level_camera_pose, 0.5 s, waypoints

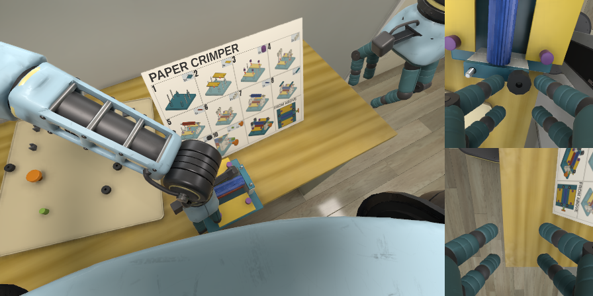R 273 297 275, 0 100 0, -45 0 89, 40, tips 19 -28 131, 19 28 131, -19 28 131, -19 -28 132. L -55 503 97, -7 100 -5, 56 0 -83, 28, tips 19 22 131, 19 -22 131, -19 -22 131, -19 22 131. Base. Head -13 63. Camera 602, 0 89 45, 100 0 0
R568574319500600500455500589040t500500500i500500500m500500500r500500500 L486626274493600495556500417028t500500500i500500500m500500500r500500500 B500500500 E500500

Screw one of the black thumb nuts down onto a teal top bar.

L491626273503600492594500535028
